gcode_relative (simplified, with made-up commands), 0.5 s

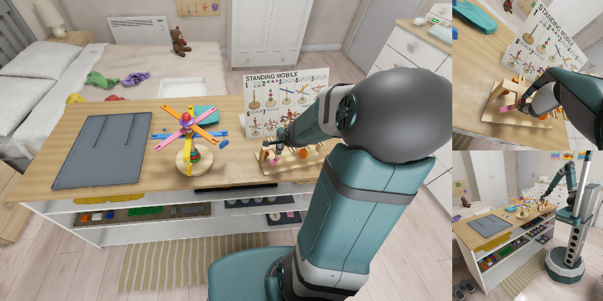R 515 -90 914, 3 -1 -100, 97 -23 3, 5, tips 15 31 125, 16 57 126, 7 44 68. Base. Head -5 50. Camera 17 166 1525, 64 -6 -77, -10 -100 0

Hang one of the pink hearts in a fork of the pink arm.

G91 G1 X-16.6 Y-2.8 Z4.6 A0.0 B0.0 C-0.5 S0.0
